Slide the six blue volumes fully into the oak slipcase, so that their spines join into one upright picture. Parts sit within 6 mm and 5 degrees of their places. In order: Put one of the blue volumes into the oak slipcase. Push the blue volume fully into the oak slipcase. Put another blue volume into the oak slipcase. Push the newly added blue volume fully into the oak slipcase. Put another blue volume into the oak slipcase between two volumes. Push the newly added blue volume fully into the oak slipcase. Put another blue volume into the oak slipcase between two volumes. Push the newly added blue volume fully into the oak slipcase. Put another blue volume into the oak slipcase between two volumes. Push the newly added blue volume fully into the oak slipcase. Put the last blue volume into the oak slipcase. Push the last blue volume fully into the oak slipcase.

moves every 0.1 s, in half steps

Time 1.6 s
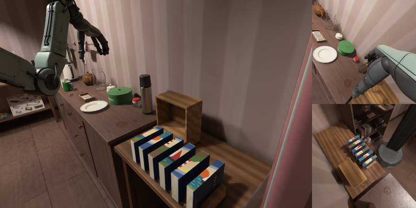C524 R415528474500600500544500590115t519487648i527625649m505626650r484626645e393541397

hold
R505506493500496500500t500503501i500496501m500496500r500496500
R515514483500492498500t500507501i500493501m500493500r500493500
R528526469499488496500t500510501i500491500m500490500r500490500
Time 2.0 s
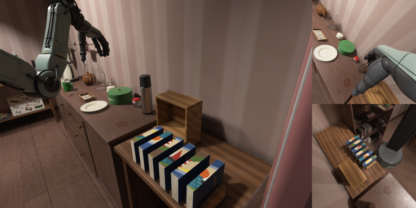C524 R417530472501600500540499591108t520492649i527619650m505620650r484621645e394543395

R541538457499482494500t500511500i500490500m500489500r500490500
R548546448499478494500t500510500i500490500m500489500r500489500
R551548442499476494500t500510500i500490500m500489500r500489500
R552550441497474493500t500511500i500490500m500489500r500489500
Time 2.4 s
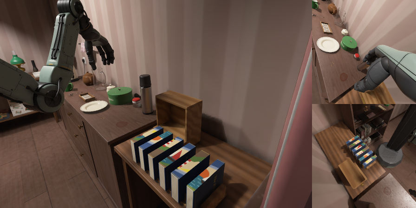C524 R428541460507600500524498597082t520505649i527606650m505606650r484607645e400551384

R552550441498474491500t500511500i500490500m500489500r500490500
R552548441498476491500t500511500i500489500m500489500r500490500
R552548441497476493500t500510500i500489500m500489500r500489500
R552548441497476493500t500510500i500489500m500489500r500489500
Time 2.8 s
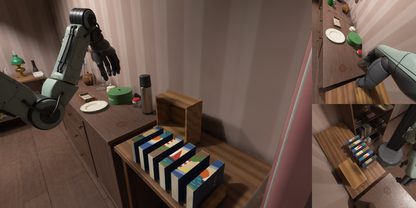C524 R440551447513599501504499600054t520519649i527592650m505592650r484593645e404559371

R552550441497476493500t500509500i500489500m500489500r500489500
R552550441500476492500t500509500i500495500m500495500r500495500
R549552442500478492500t500503500i500496500m500496500r500496500
R549552442501478492500t500503500
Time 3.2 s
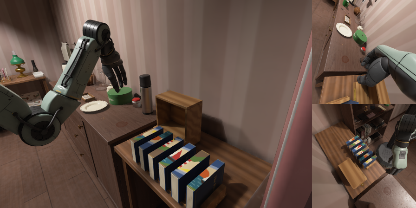C524 R451563434519598503486499599038t520527649i527584650m505584650r484585645e407564359

R551554442501478492500t500502499i500496499
R551554442502478490500t501510498i500494499m500497499
R551554444502478490500t500501500i500501500m500501500
R549554442504478491500m500501500
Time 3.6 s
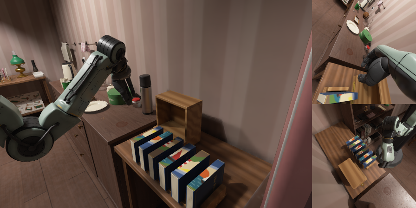C524 R463574422524597510469498595031t520532648i527581650m505583650r484584645e407568348

R549554442504476491500
R549556442502476490500i500501500
R551554444502478490500
R551554444504478491500
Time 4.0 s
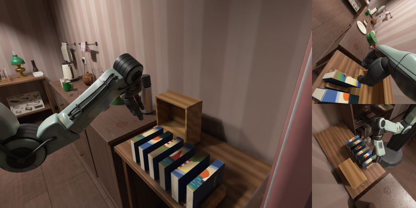C524 R475587410528594517452498588035t520530649i527583650m505583650r484584645e408569341

R551554442504478491500
R549552444504480491500
R546548448504480491500
R537542456501484492500
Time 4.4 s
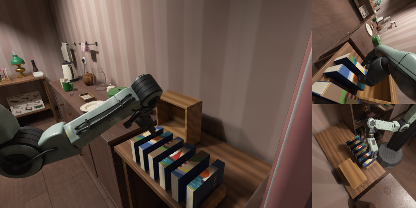C524 R486598398531591526439499579035t519529649i527583650m505583650r484584645e412569335

R526530468501488494500
R515516483
R505506493498498498500
hold
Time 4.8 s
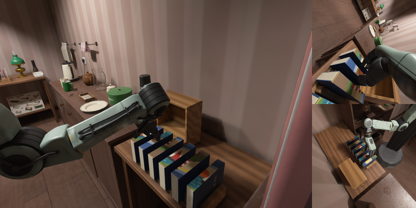C524 R488601395532591528435500576035t519529649i527583650m505583650r484584645e414568334

hold
hold
R498508502
R497518504
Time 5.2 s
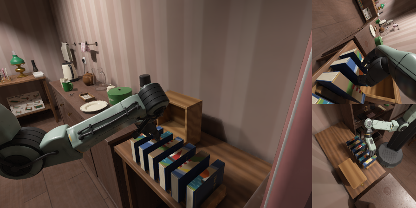C524 R488602395532591527435500576035t519529649i527583650m505583650r484584645e414568334

R498524502500502500500
R498524500
R498522500
R500518498
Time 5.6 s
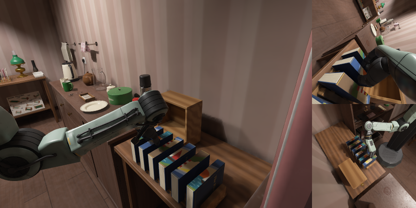C524 R488607395532591527436500577035t519529649i527583650m505583650r484584645e412569334

R503516496
R505516495
R503518496502500500500
R502518498504500503500
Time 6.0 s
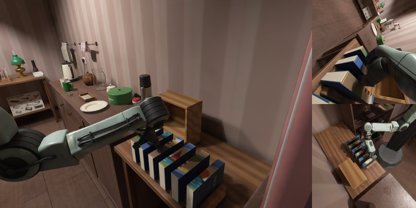C524 R488611394532591528436499577035t519530649i527583650m505583650r484584645e412569333

R500518500
R500518500
R500510500502500500500
Rt500499500
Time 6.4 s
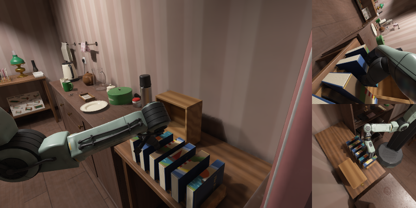C524 R489614394531590529436497577035t519530649i527583650m505584650r484584645e412569333

hold
R500500500
Rt500501500i500499500m500498500r500498500
Rt500505500i500495500m500495500r500495500
Rm499500500r500495500
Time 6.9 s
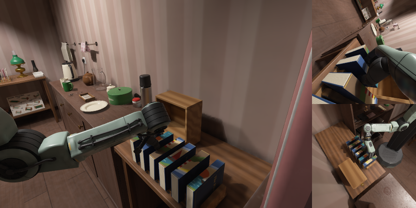C524 R489614394531590529436497577030t519532649i527581650m505581650r484581645e412569333

Rt500504500i500495500m500502500r500495500
Rt501505498i500497499m500498499r500495500
Rt502520494i500489497m501492498r500497499
Rt504534488i500482494m501488497r500495498
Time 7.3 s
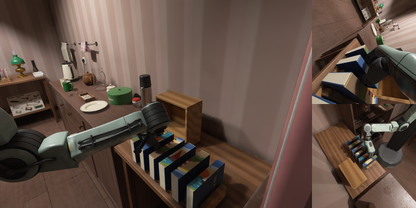C524 R489614394531590529436497577026t520534648i527579650m505579649r484578646e412569333

Rt504537486i499480493r500494498
Ri499479493m500490497
R500496500i499478493
R500490500r501494498
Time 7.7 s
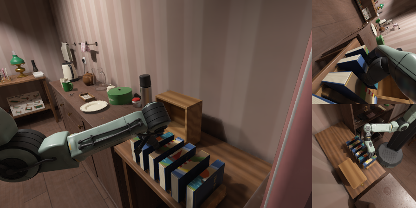C524 R489614394531591529436497577025t521535648i527579650m505578649r483577645e412569333

R500478500499502504500t503536485
R502462498499504506500
R502444498500506510500
R502426498500508512500
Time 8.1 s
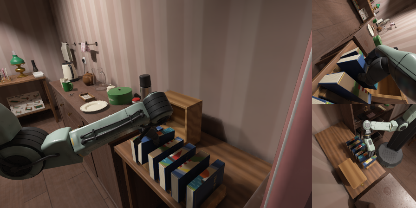C524 R489606394527592528438495578024t521535648i527579650m505579650r484577645e415568333

R502408498499516516500t501536485i500477492
R502398502500524520500
R498402510502534523500
R495412517501544525500
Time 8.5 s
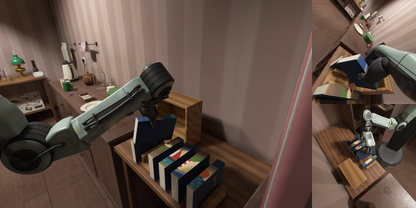C524 R488584395517596523459486590024t521536648i527580650m505579650r484577645e420565334

R489434524506548523500
R486454530508550520500t500535486
R484470532509552518500
R484476534511552516500
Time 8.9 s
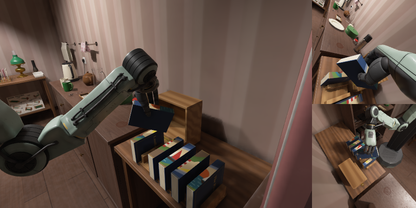C524 R486575401511597522494479597024t521536648i527580650m505578650r484577645e415567335

R482480533513552517500
R482482531513552517500
R482486531515550515500
R482488531517550515500
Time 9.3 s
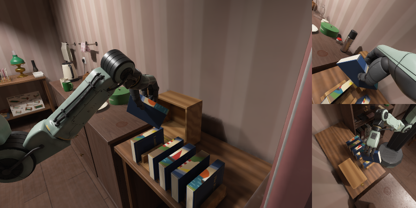C524 R481571409508595529539471587024t521535648i527579650m505578650r484577645e405571335

R482492531517550515500
R482496531520550514500
R482500529522550514500
R485502528522550512500t499535486m501490496
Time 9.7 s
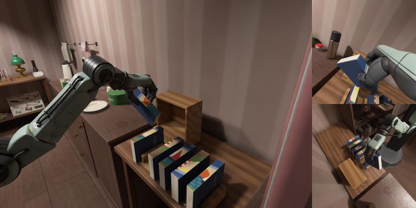C524 R478571416510591539572467560024t521535648i527579650m505579650r484577645e393575334

R485508528522548512500
R485512526524546511500
R488516522525542509500
R488518520525540509500
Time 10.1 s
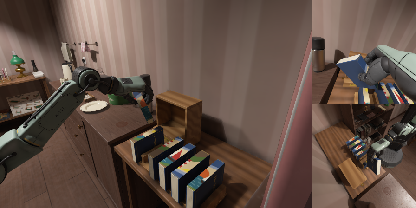C524 R475573422518585550590466526025t520535648i527579650m506579650r484577645e384577331

R488520518525538509500
R488522518525536507500
R488526518523536506500
R491526517523534506500
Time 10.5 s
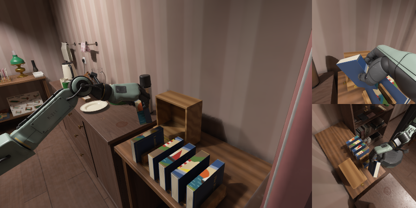C524 R474578426527577558595469498025t520535648i527579650m506579650r484577645e379577329

R491526515526532505500
R493528513526532503500
R494530511526532503500
R496532511526532503500
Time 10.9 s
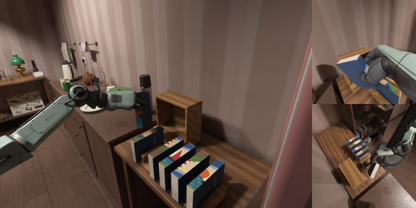C524 R473584429540566563592475469025t520535648i527579650m506579650r484577645e377577329

R496534511528534501500
R496538509529534499500
R499538508529532499500
R499540506529534499500
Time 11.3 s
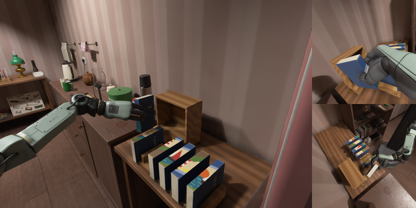C524 R473593432558551563578486440025t520535648i527579650m506579650r484578645e378577333

R499544506529536497500
R499536506525530497500
R499526504519522497500
R500514502511512498500
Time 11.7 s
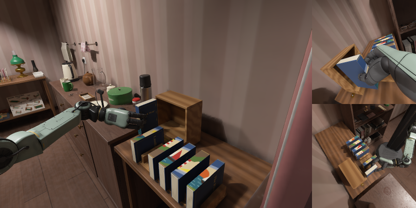C524 R473600433572539558564495423025t520535648i527579650m506579650r484578645e380575342

hold
hold
R507500503497500504500
R516504511495500505500
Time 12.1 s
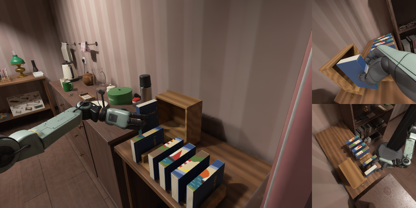C524 R475601433571541557564496423025t520535648i527579650m506579650r484578645e381575344

R519504516495498503500
R518504514
R518500514t499535486m500490496r501495499
R519498516
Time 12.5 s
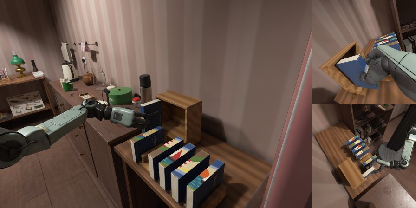C524 R479602437571543557564495424025t520535648i527579650m505579650r484578645e383574348

R523498521
R524498523
R527500521500498500500
R529500522
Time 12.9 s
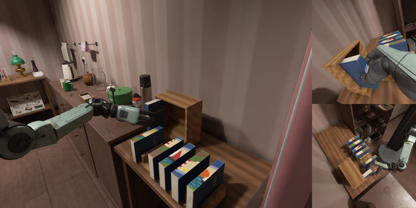C524 R485602442570543557565495424025t519535648i527579650m505579650r484578646e387571354

R528500524502498498500
R530500526
R528500524
R525500521
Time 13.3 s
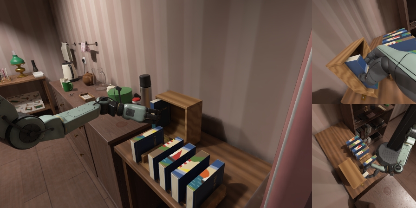C524 R491602448570542558565495424025t520535648i527579650m505579650r484578646e391568360

R512500510
R504500503
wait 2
Rt499518494i500488496m500495498r500497499
Rt501500500i500499500m500499500r500499500
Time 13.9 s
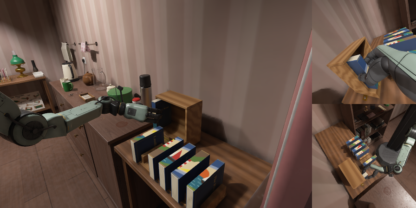C524 R492602449570542558565495424025t520535648i527579650m505579650r484578645e393567362

Rt500499500i500501500m500501500r500501500
hold
Rt499501500i500501500m500501500r500502500
Rt499500500i500501500m500501500r500502500
Rt499497500i500505500m500505500r500505500
Rt500496499r500504500
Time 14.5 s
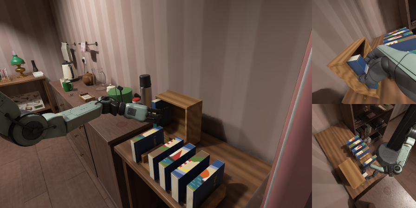C524 R492602449570542558565495424031t519532649i527583650m505582650r484581646e393567362

Ri500503500m500503500
Rt500498500i500499500m500499500
R493500495
R479500484m500499500
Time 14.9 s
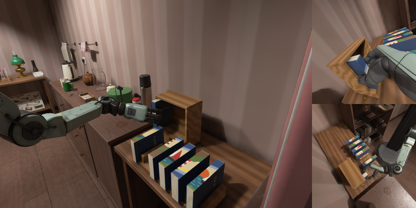C524 R492602448570542558565495424037t519528648i527584650m505584650r484584646e392567362

R468500474
R463498471
R463500481
R467502500500500498500
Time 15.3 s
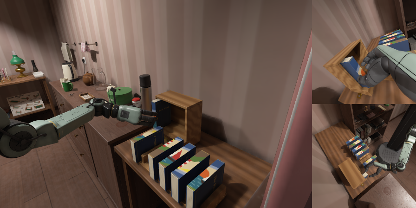C524 R484602443570542558565495425037t519528648i527584650m505583650r484584646e387571354

R479500516
R494500523
R508500524
R518500522
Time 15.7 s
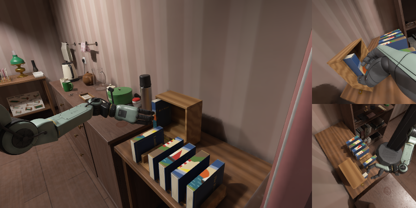C524 R482602447570541558565495424037t519528648i527584650m505583650r484584646e387570358

R521498520
R521500520
R515500515
R507500507
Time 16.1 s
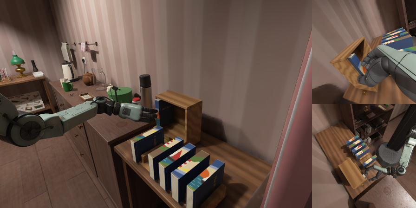C524 R486602451570541558565495424037t519528648i527584650m505583650r484584646e390567363

hold
hold
R496498497494500509500i500499499
R494496491486502518500
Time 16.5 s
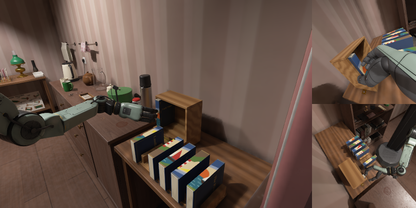C524 R486602451570542558565495424037t519528648i527584650m505583650r484584646e390567363

R494494479477504526500
R496490467471504533500i500501500
R499486459468504539500i500501501
R505486454466504540500
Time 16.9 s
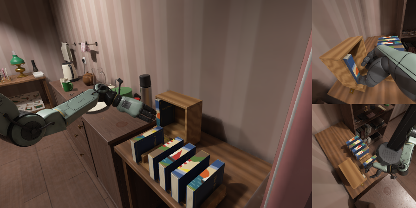C524 R484601444557569544564495423036t519528648i527584650m505583650r484584646e392567363

R507486452466502540500
R507488450468502543500
R510488449468502543500
R510492447466502542500
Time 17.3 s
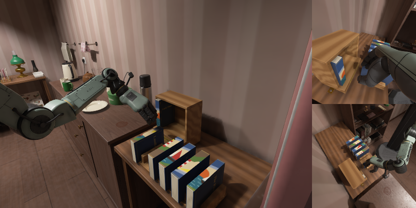C524 R485599432532592523565497424037t519528648i527584650m505583650r484584646e399563367

R510496445466502542500
R510498445468502543500
R508504447470502541500
R507510452473502536500
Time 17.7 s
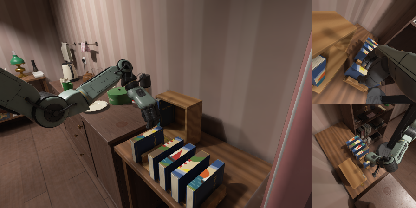C524 R485600420506600502565498424037t519528648i527584650m505583650r484584646e410556372

R505512464481500527500
R502510478486500518500
R500506490492500509500
R498502498497500504500
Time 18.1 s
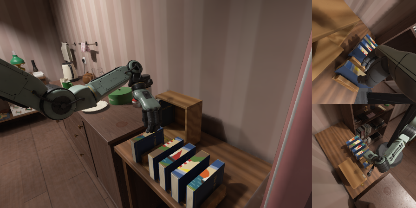C524 R485602413487599489565500424037t519528648i527584650m505583650r484584646e415552374

hold
hold
R502516498
R504532499
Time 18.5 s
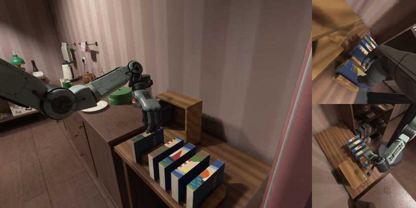C524 R485603413487598489565500424037t519528648i527584650m505583650r484584646e415552374

R502538500502502500500
R500536502
R500534500
R500530500
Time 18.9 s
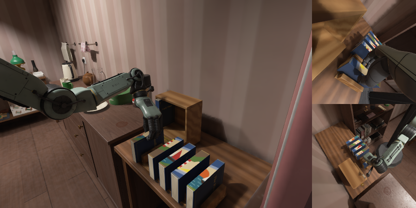C524 R486612413486598489564501423037t519528648i527584650m505583650r484584646e416551374

R500518500
hold
hold
hold
Rt500503500i500495500m500497500r500496500
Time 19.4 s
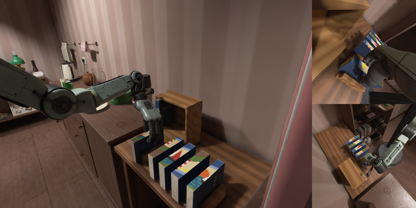C524 R486614413486599489564501423037t519528648i527584650m505583650r484584646e416551374

Rt500504500i500494500m500495500r500495500
Rt500504500i500494500r500495500
Rt500504500i500494500m500495500r500495500
Ri500498499m500495500r500495500
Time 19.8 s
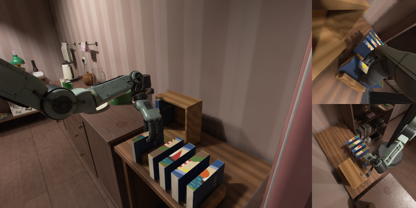C524 R486614413486599490564501423027t519532648i527578651m505578650r484578646e416552374

Rt500499500i500499499m500495500r500494500
Rt501513497i500491498m500497499r500498499
Rt503529491i499483495m501495497r500496499
Rt504540484i499478492m501492495r500495498
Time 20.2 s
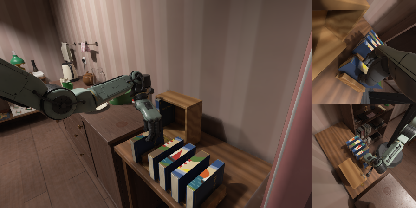C524 R486614413486599489564501423025t520532649i528575650m505576650r484575646e416552374

Rt504538485m501491496
R500498500t504538485i499477491m500490496
R500494500i499476491
R502486500501500496500
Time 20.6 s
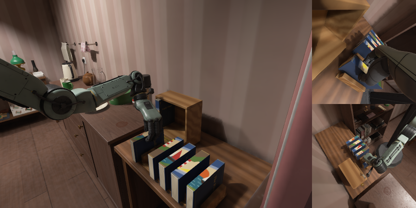C524 R486614413486599490564501423023t520534648i526576650m505576649r484575646e415552374

R502476500505498493500
R500462502510498488500
R500440502515498483500
R499426504519496477500
